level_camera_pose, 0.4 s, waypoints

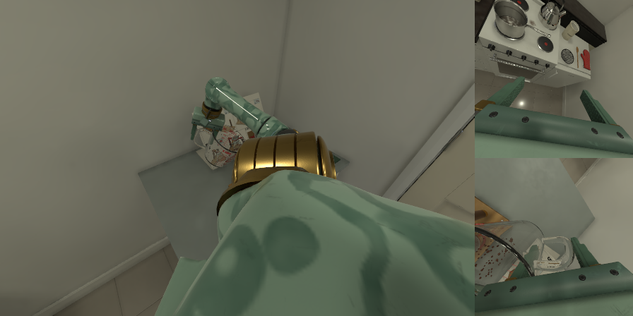R -137 430 611, -35 93 5, -93 -35 -8, 66. L -364 120 -466, -73 68 -11, -47 -37 80, 110. Base. Head -77 41. Camera 692, 0 66 75, 100 0 0
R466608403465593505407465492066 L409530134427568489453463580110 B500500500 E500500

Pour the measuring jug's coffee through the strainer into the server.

R450625398487599508406491467056 L409530133427567489454463580110
